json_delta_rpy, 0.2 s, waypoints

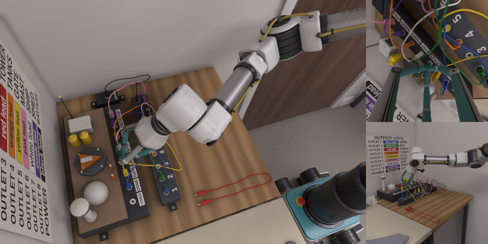R 786 -290 90, 52 -13 -84, -19 94 -27, 0, tips 0 -7 199, 2 2 199, -7 3 199. Base. Camera 755 39 802, -20 -47 -86, -95 32 5

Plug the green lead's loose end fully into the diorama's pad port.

{"arm": {"position": {"x": -3.8, "y": -0.4, "z": -14.9}, "rotation": {"roll": 0.0, "pitch": 0.7, "yaw": 0.0}, "thumb": {"thumb_x": 0.0, "thumb_y": 7.7, "thumb_z": -2.2}, "index": {"index_x": -6.7, "index_y": -5.1, "index_z": -2.9}, "middle": {"middle_x": 8.4, "middle_y": -3.6, "middle_z": -2.9}}}
